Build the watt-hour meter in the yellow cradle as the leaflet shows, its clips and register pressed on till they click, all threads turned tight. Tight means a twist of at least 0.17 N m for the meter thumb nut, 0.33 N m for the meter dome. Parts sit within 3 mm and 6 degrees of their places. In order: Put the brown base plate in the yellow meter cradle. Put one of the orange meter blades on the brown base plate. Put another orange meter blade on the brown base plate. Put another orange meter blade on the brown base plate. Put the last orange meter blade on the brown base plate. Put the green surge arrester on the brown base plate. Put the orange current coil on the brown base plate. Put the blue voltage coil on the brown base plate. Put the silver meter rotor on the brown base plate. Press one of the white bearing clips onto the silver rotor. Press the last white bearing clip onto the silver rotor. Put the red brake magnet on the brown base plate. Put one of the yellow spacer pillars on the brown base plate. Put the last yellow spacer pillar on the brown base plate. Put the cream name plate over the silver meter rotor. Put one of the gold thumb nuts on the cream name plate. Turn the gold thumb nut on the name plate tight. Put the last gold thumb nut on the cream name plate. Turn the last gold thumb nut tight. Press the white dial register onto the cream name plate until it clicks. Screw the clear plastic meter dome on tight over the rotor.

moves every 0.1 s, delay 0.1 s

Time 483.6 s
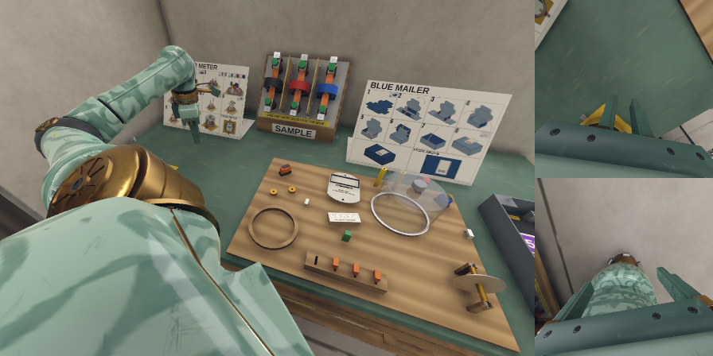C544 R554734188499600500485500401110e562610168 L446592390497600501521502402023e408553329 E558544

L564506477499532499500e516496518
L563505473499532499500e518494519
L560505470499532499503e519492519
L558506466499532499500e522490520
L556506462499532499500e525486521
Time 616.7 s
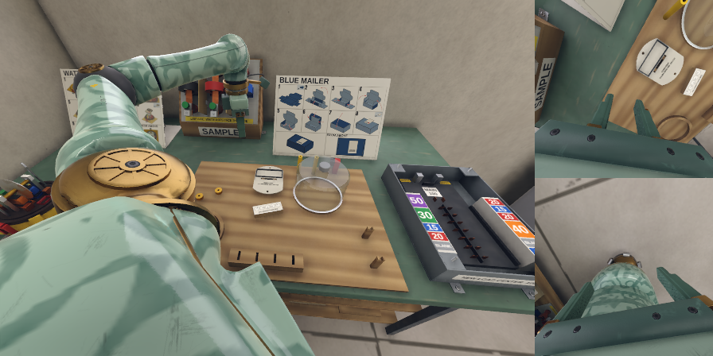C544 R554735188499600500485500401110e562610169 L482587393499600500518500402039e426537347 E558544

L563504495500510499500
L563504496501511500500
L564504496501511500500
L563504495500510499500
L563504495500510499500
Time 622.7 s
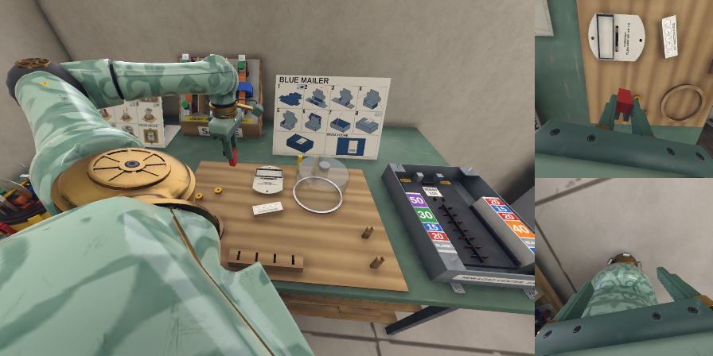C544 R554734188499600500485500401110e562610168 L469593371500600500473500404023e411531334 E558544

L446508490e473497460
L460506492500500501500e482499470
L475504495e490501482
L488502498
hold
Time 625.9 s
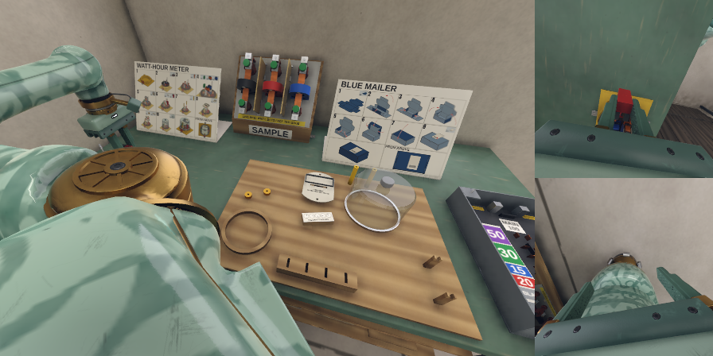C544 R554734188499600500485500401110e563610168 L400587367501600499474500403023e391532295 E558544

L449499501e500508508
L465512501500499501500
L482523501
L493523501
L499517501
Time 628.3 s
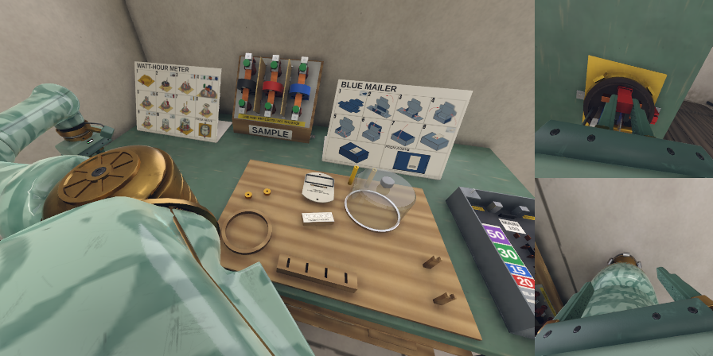C544 R554734189499600500485500401110e562610169 L373606367500600500474500403023e391547298 E558544

L500501500
hold
hold
L500500500500500500510
L500500500500500500509
hold
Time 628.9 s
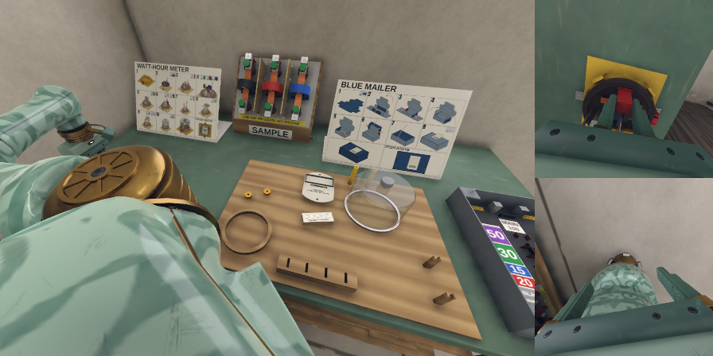C544 R554734188499600500485500401110e562610169 L373607367500600500474500403033e391547298 E558544

hold
hold
hold
L499495500e500500501
L500488500e500498499
L501480500
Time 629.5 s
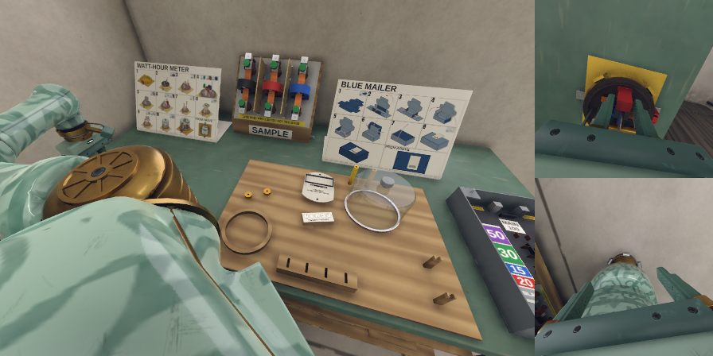C544 R554734188499600500485500401110e562610168 L373606367500600500474500403032e391547298 E558544

L503474500
L514476502
L528482504
L544489508
L557495510
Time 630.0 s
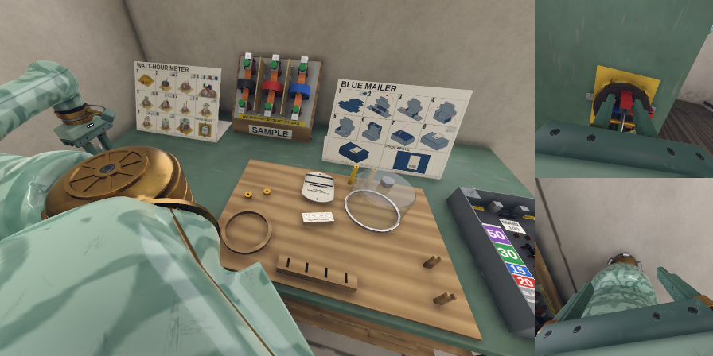C544 R554734188499600500485500401110e563610168 L382594369499600500475500403032e391540297 E558544

L564498509e503491512
L565499509e505492518
L565499509e507491522
L566500508e509492526
L567500507e512493530
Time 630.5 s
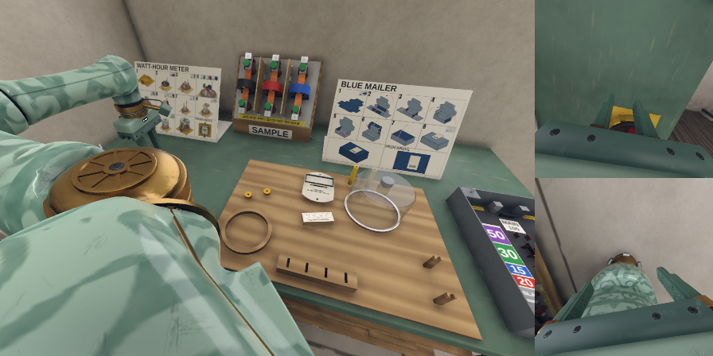C544 R554734188499600500485500401110e562610168 L417593374499600500474500403032e393533304 E558544

L566499506e515494533
L566499505e518495535
L565499505e522498538
L566499504e526503540
L566499503500500499497e530506540
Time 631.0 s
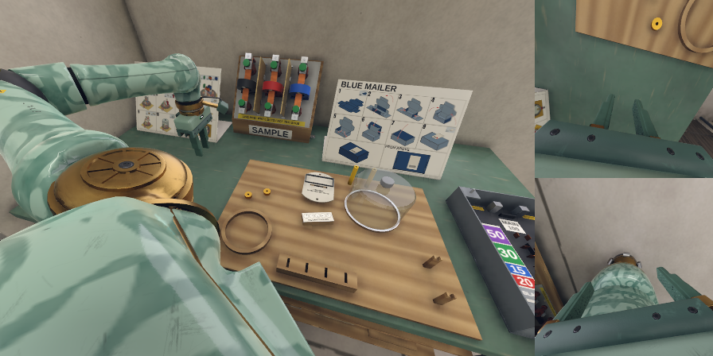C544 R554734188499600500485500401110e562610168 L453593377499600500475500403032e402530323 E558544

L566499502
L566499501
L566499500
L566499500
L565499499
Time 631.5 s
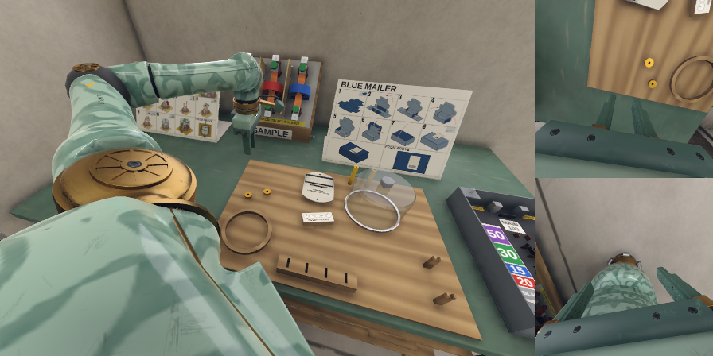C544 R554734188499600500485500401110e562610168 L490593378499600500475500403029e422535344 E558544

L565498498
L565498498
L565499497e559513515
L565499496e561507510
L565498496
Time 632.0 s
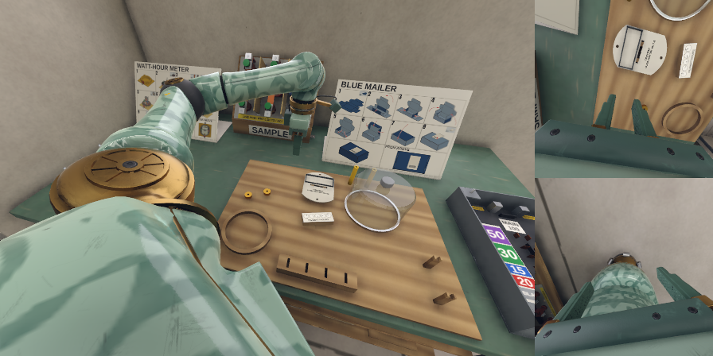C544 R554734188499600500485500401110e562610168 L523593376499600499475499403029e454545357 E558544

L565499495
L564499494
L561500494
L555503494
L541510496
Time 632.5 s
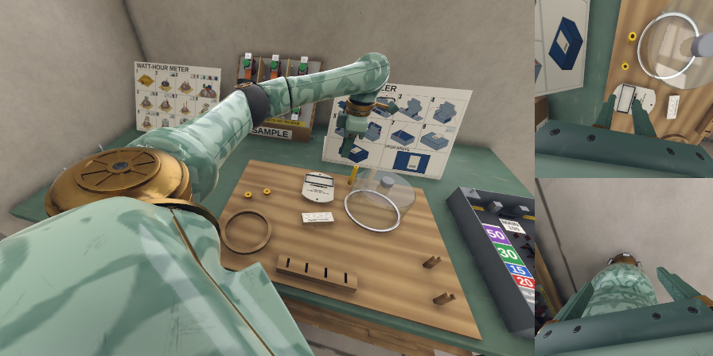C544 R554734188499600500485500401110e562610168 L562593373499600499475499403029e489547355 E558544

L525517498
L511517500
L502513502
hold
L499501501500501500500
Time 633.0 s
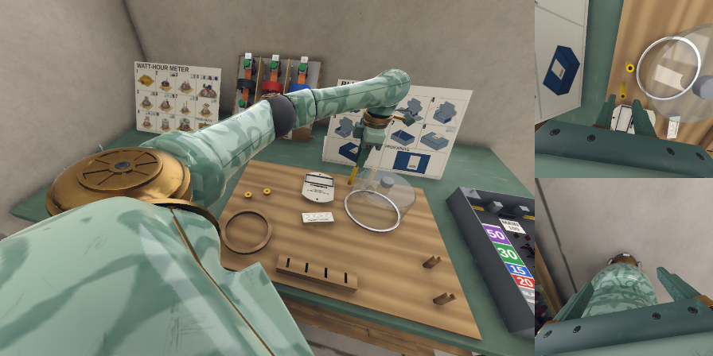C544 R554734188499600500485500401110e562610168 L571600371499600500474500403029e503550349 E558544

hold
L499500500
hold
hold
hold
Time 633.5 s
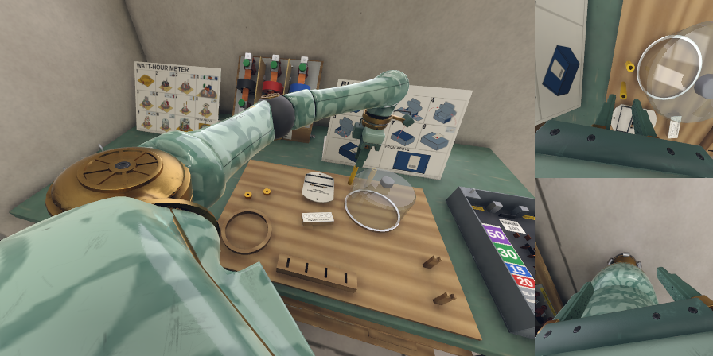C544 R554734188499600500485500401110e562610168 L571600372499600500474500404029e503550349 E558544

L500503500
L500508500
L500514500
L500518500
L499516500
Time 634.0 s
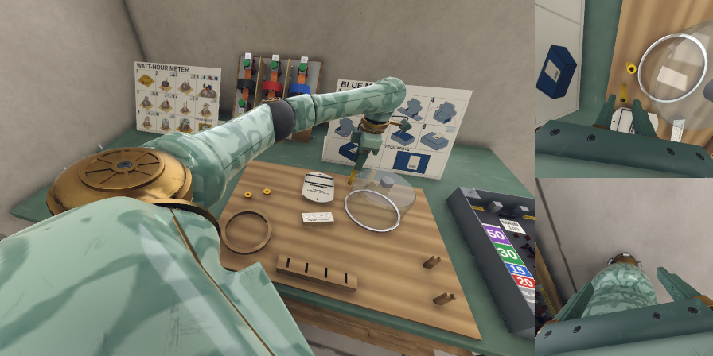C544 R554734188499600500485500401110e562610168 L571605372499600500474500404029e503552349 E558544

L499510500
L499505500
L500501500
hold
L500499500500499499471
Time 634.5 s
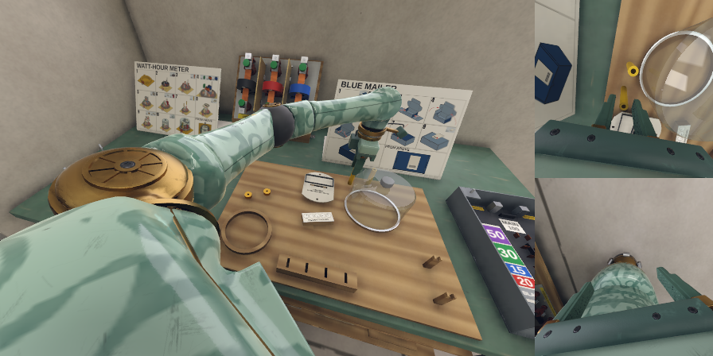C544 R554734188499600500485500401110e562610168 L571610372499600500474500404029e503554348 E558544

hold
L499499500500500500500
hold
hold
hold
L500495500
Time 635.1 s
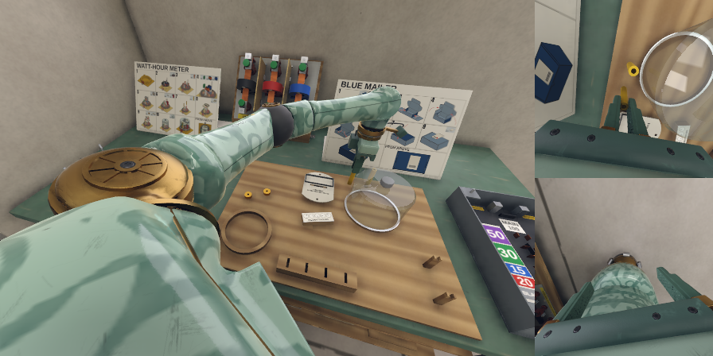C544 R554734188499600500485500401110e562610168 L571609372500600500474500403013e503554348 E558544

L499488500
L497480500
L492474500
L479471501
L464472501
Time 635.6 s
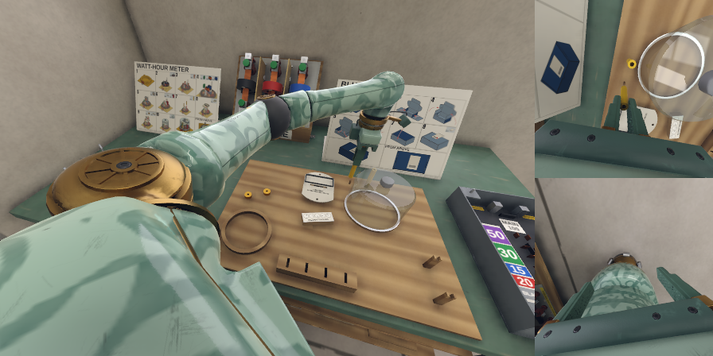C544 R554734188499600500485500401110e562610168 L570601372500600500474500403013e501551350 E558544

L451477502
L442482503
L437488503
L435492503
L435493503
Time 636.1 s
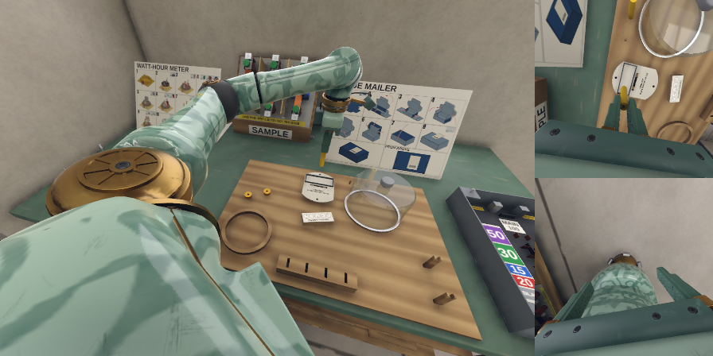C544 R554734188499600500485500401110e562610168 L539589374501600501474501403013e473546358 E558544

L435493504
L435493503
L436493503
L435493504
L436493503
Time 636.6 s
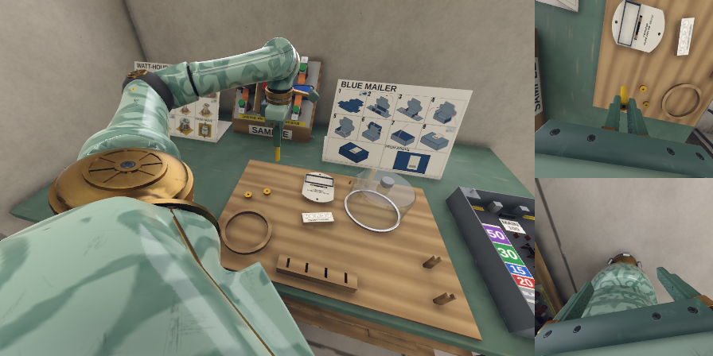C544 R554734188499600500485500401110e562610168 L507586376500600500474500403013e439540353 E558544

L436494503
L436494504e455490467
L435493504e461493466
L435493503e465495465
L436492503e470497466
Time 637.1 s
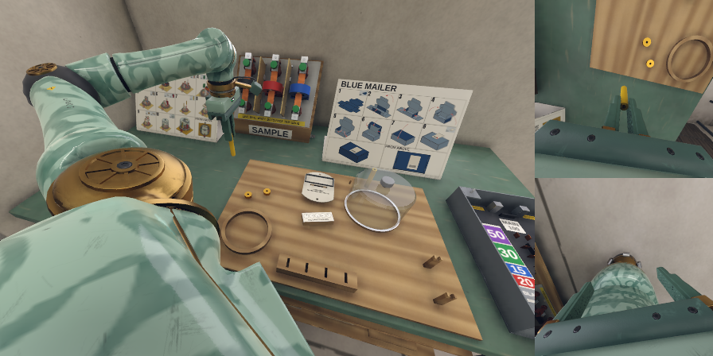C544 R554734188499600500485500401110e563610168 L472582378501600500474500403013e413533336 E558544

L436492504e475499468
L437493504e479501470
L436493504e483503473
L437493504e487504477
L436493504e490504481
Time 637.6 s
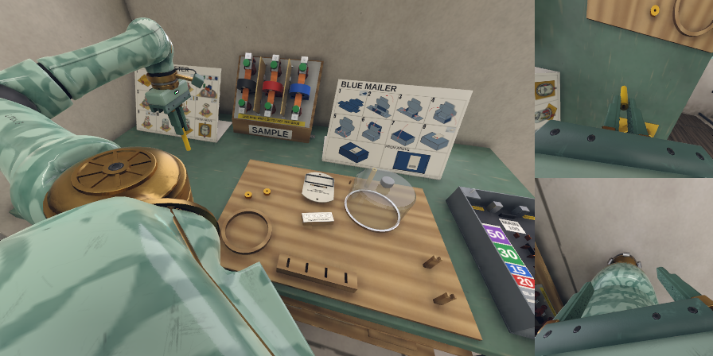C544 R554734188499600500485500401110e562610168 L433577380501600499474500403013e399533319 E558544

L437493504e492504484
L437493504e495505490
L436493504e498505496
L437493504e501504502
L436492505e505503509
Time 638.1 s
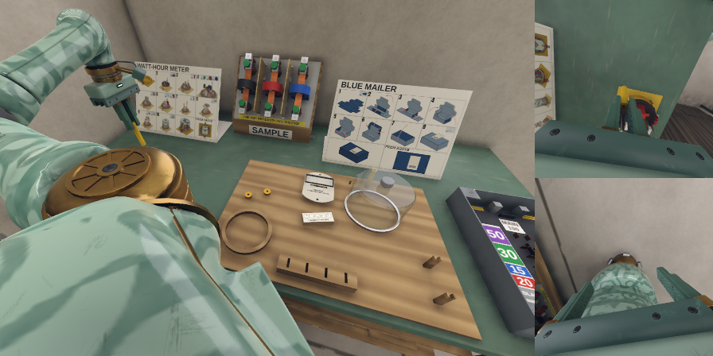C544 R554735189499600500485500401110e562610169 L398574382501600499474499403013e396536312 E558544

L437493505e509501517
L445497504501499502500e510500521
L456501504e513500522
L473505502
L488506501
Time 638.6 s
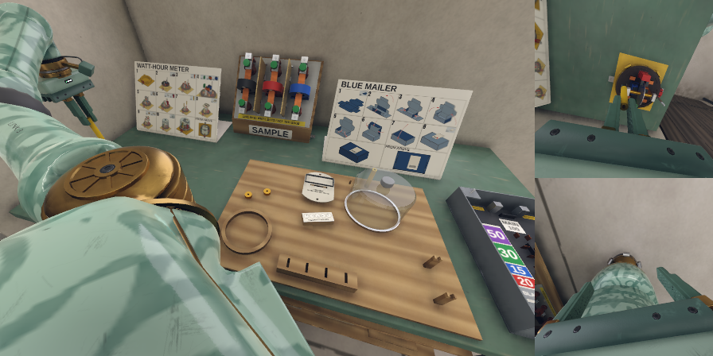C544 R554734188499600500485500401110e563610168 L369572384501600500475500403013e401536321 E558544

L496503502500500501500
hold
hold
hold
hold
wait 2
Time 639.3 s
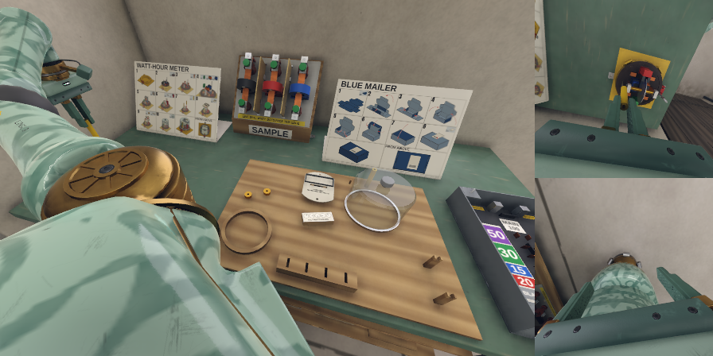C544 R554734188499600500485500401110e563610168 L367574384500600500475499403013e402537324 E558544

hold
L497500501
L494500502
L493500502501501500500
L493501502501501501500
L496502500
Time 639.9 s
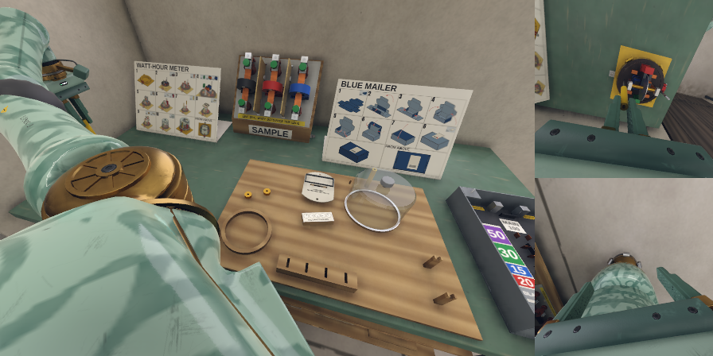C544 R554734188499600500485500401110e563610168 L364574385500600500474500403013e404535326 E558544

L499503500
L499504500
L500506500
L501505500
L500503500
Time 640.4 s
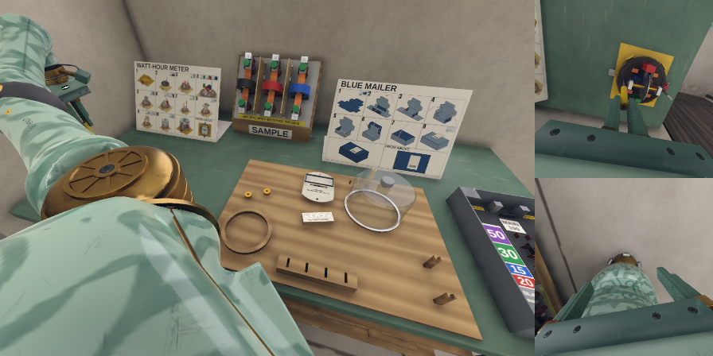C544 R554734188499600500485500401110e563610168 L364577385499600500474500403013e404536326 E558544

hold
hold
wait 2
L500502499
L500504499
L500505500
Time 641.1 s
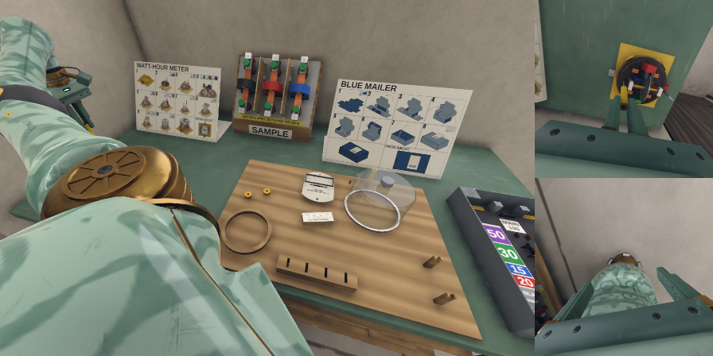C544 R554734188499600500485500401110e563610168 L364578385499600500474500403013e404537326 E558544

L500505500
L500504500
L500503499
L500503500
hold
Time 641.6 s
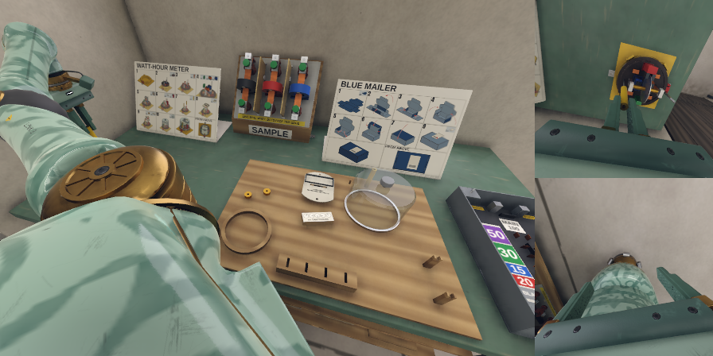C544 R554734188499600500485500401110e562610168 L364580385499600501474500403013e403539326 E558544

L499503500
hold
hold
L500502501
L500500501
L501500501
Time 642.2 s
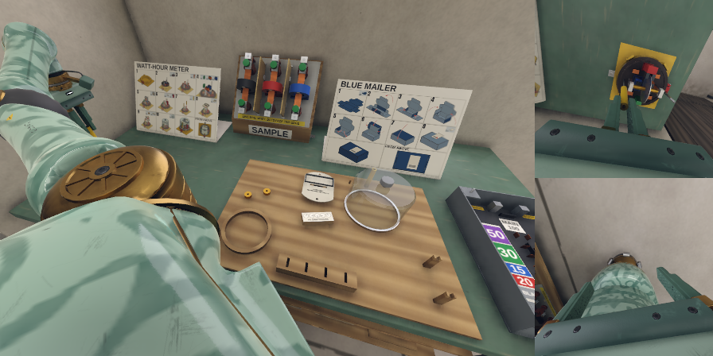C544 R553734189499600500485500401110e562610168 L364580385499600500474500403013e403539326 E558544

L501500500
L501500499
L500500498
L499500498
hold
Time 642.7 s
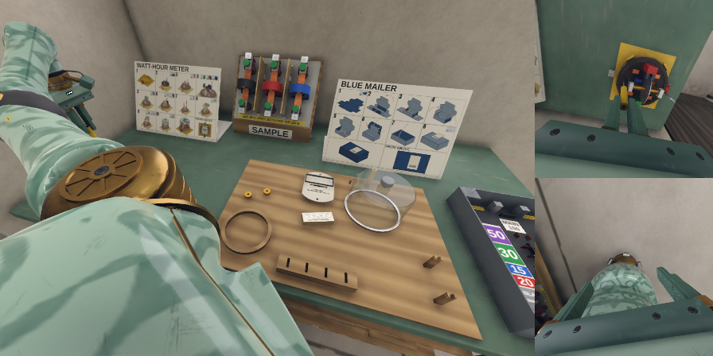C544 R554734188499600500485500401110e563610168 L364580385499600500474500403013e403539325 E558544

L498500500
hold
L499500501
L500500502
hold
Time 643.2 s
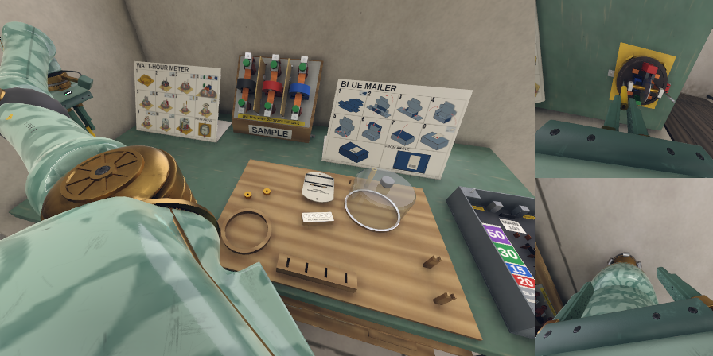C544 R554734188499600500485500401110e563610168 L363580385500600500474500403013e404538326 E558544

L501500501
L501501500
L500503499
hold
hold
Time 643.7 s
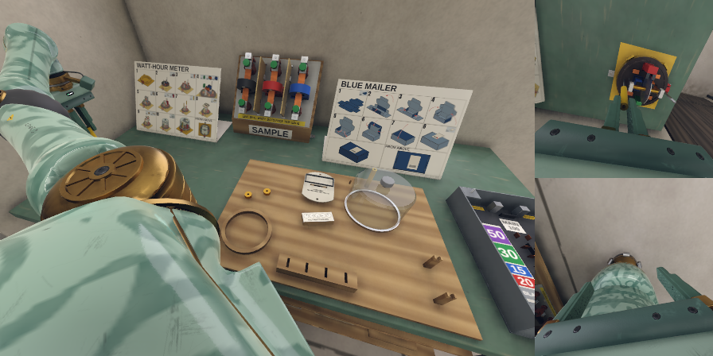C544 R554734188499600500485500401110e563610168 L364581385499600500474500403013e403539326 E558544

hold
L500504500
L500509500
L500516500
L500522499
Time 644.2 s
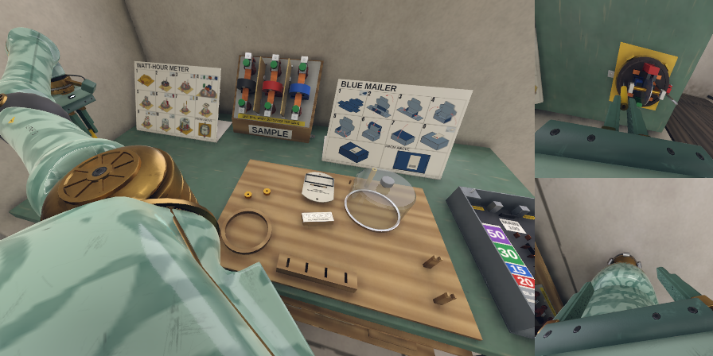C544 R554734188499600500485500401110e563610168 L364583385499600500474500403013e403540325 E558544

L500525499
L500525500
L500522500
L500518500
L500511500
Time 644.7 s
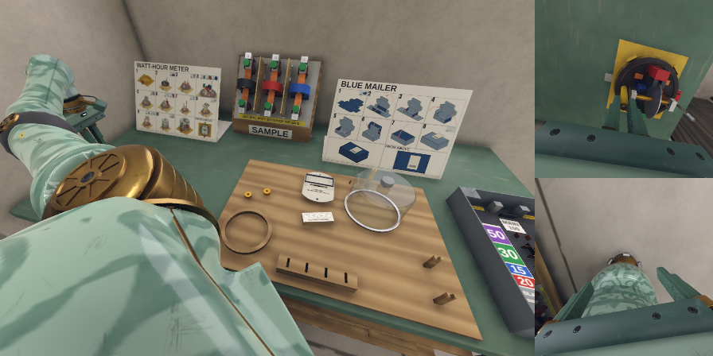C544 R554734188499600500485500401110e563610168 L364596385499600500474500403013e403548324 E558544

L500505499
hold
L500500500
hold
hold
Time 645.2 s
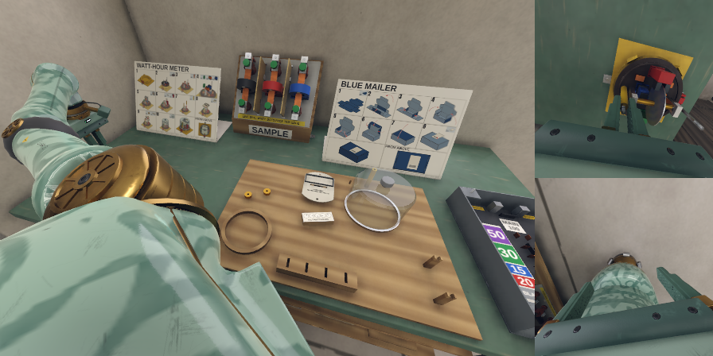C544 R554734188499600500485500401110e563610168 L364600385499600500474500403013e403549324 E558544

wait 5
L501499500500500500510
L501499500500500500509
L500500499
hold
hold
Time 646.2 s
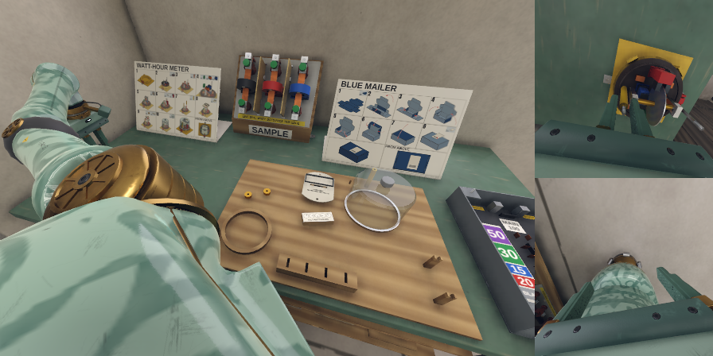C544 R554734188499600500485500401110e563610168 L364600385499600500474500403022e403550324 E558544

hold
L500495500
L500488500
L502481500500499500500
L506476499
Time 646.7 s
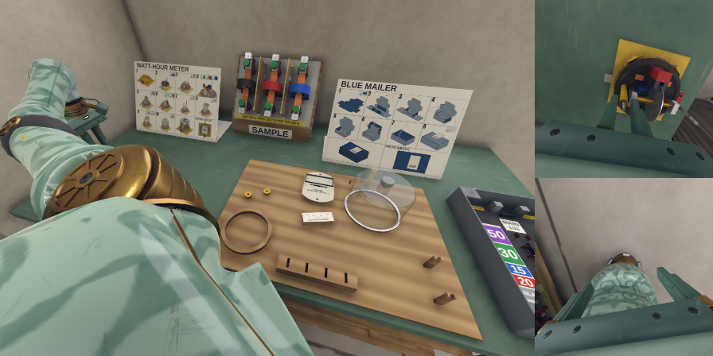C544 R554734188499600500485500401110e563610168 L364596385499600500474500403022e403548324 E558544

L519479498500496500500
L534485497500493500500
L549492496500490500500
L560498495500488499500
L565502494499487498500
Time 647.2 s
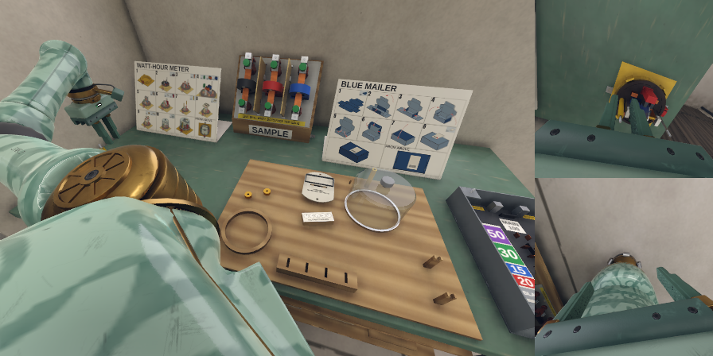C544 R554734188499600500485500401110e563610168 L382588384498600501487501401022e397547315 E558544

L567502495499486498500e496491492
L567502495499486498500e499490499
L567502495499487499503e502488506
L566501495500487499500e504488510
L567501495500486498500e507486516
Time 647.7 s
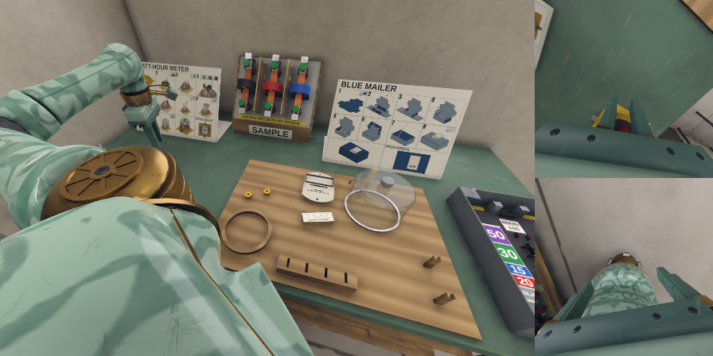C544 R554734188499600500485500401110e562610168 L418589381498600501512501401025e396542312 E558544

L566501495499486498500e511488522
L566502495499487499500e516490528
L566502495500487499500e519492530
L566501495500487499500e523493532
L566500495500487499500e528495535
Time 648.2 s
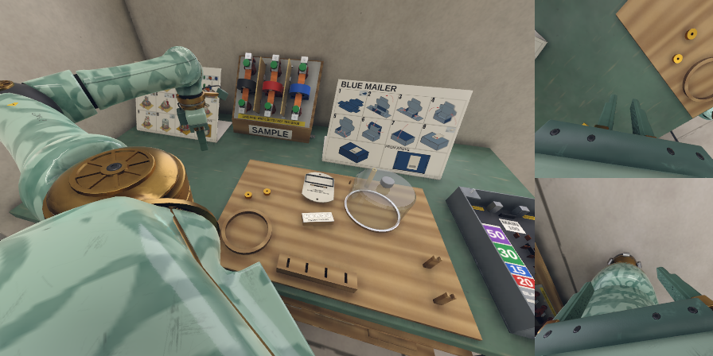C544 R554734188499600500485500401110e562610168 L454590378499600500537501407025e403536325 E558544

L567501495500487499503e532500536
L565501496500487499500e537505536
L565501495500486499500
L565501495500486499500
L565501495500487499500
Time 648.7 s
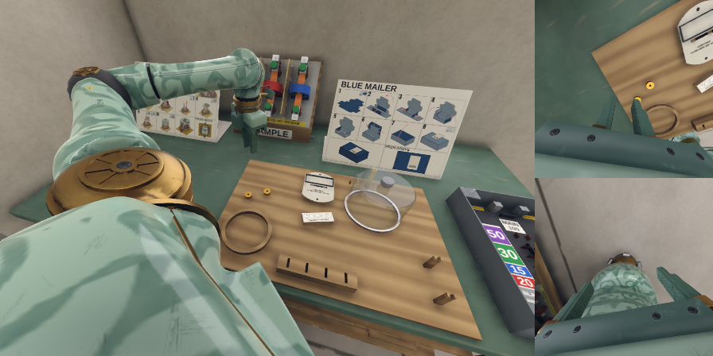C544 R554734188499600500485500401110e562610168 L490591375499600500560501420028e422537344 E558544

L565500495500487499500
L565500495500486499500
L564500495501487499500
L565500495501487499500e561504511
L564501496500487499500
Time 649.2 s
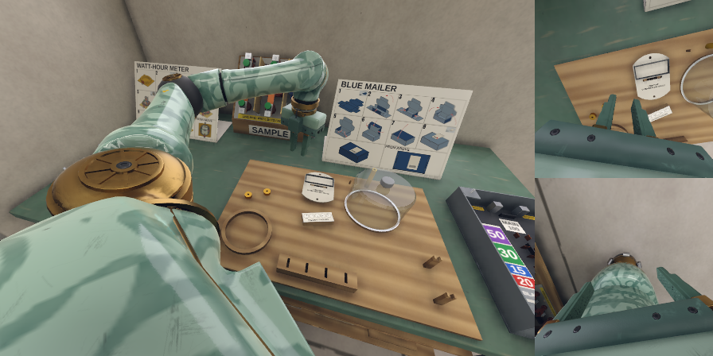C544 R554734188499600500485500401110e562610168 L527591372499600500578501437028e453543357 E558544

L564500496500487499500
L564500496501486499500
L565501496501486499500
L564501496501487499500
L562503496501488499500
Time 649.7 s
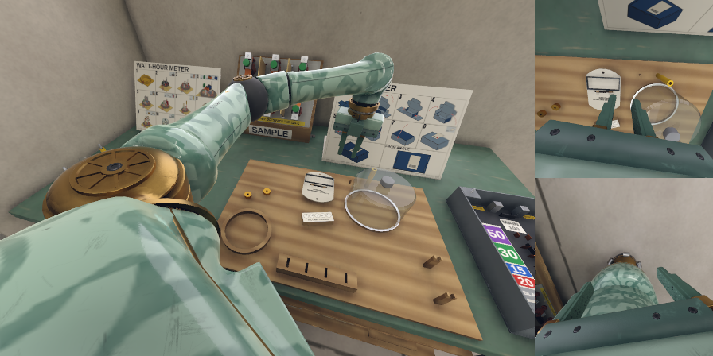C544 R554734188499600500485500401110e563610168 L563592370499600499591500459028e489543355 E558544

L552510497501489499500
L539517499501492499500
L522517501501495499500
L510513502
L502507503
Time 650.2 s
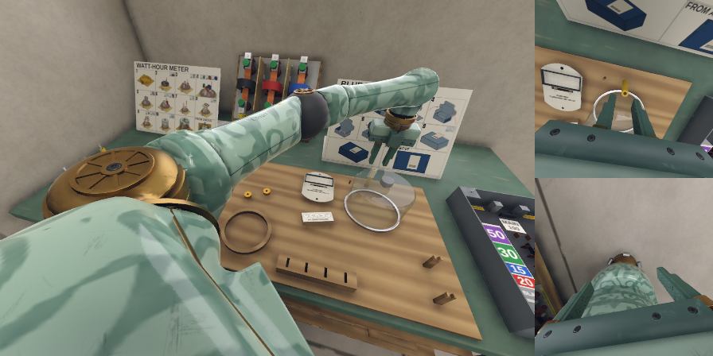C544 R553734188499600500485500401110e562610168 L584599368499600499597500474028e517544340 E558544

hold
L499500501
hold
hold
hold
L500502500
